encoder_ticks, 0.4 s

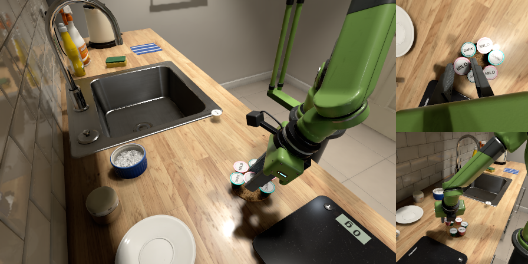R joints -34 23 116 -51 51 -84, 359 122 66, 29 -31 -91, -73 -68 0, 36. Camera 591 347 457, -33 -69 -64, -89 45 -2
1664,2305,3371,1470,2624,1089,36

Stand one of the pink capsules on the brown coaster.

1664,2311,3374,1468,2614,1097,31
